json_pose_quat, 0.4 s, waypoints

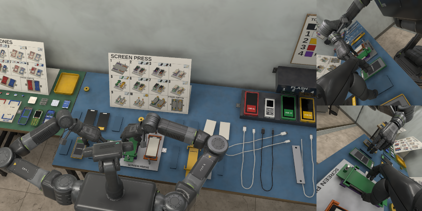R 402 51 39, 2 2 -100, 0 100 2, 44, tips 15 16 125, 24 75 125, 7 75 126, -10 43 56, -22 41 51. L 346 222 62, 0 -2 -100, -1 100 -2, 61, tips 15 -9 125, 23 -84 125, 6 -85 126, -10 -40 66, -21 -39 59. Base. Camera -438 -334 1635, 55 15 -82, 19 -98 -6
{"right": {"position": [0.402, 0.051, 0.039], "rotation": [0.012, -0.001, 1.000, 0.012], "gripper": 0.044, "thumb": [0.015, 0.016, 0.125], "index": [0.024, 0.075, 0.125], "middle": [0.007, 0.075, 0.126], "ring": [-0.010, 0.043, 0.056], "little": [-0.022, 0.041, 0.051]}, "left": {"position": [0.346, 0.222, 0.062], "rotation": [0.002, -0.003, 1.000, -0.010], "gripper": 0.061, "thumb": [0.015, -0.009, 0.125], "index": [0.023, -0.084, 0.125], "middle": [0.006, -0.085, 0.126], "ring": [-0.010, -0.040, 0.066], "little": [-0.021, -0.039, 0.059]}, "base": [0.000, 0.000, 0.000]}

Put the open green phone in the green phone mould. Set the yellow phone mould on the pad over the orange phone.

{"right": {"position": [0.399, 0.016, 0.067], "gripper": 0.051, "thumb": [0.015, 0.014, 0.125], "index": [0.024, 0.079, 0.125], "middle": [0.007, 0.079, 0.126], "ring": [-0.010, 0.041, 0.060], "little": [-0.021, 0.039, 0.054]}, "left": {"position": [0.345, 0.210, 0.062], "middle": [0.006, -0.086, 0.126]}}
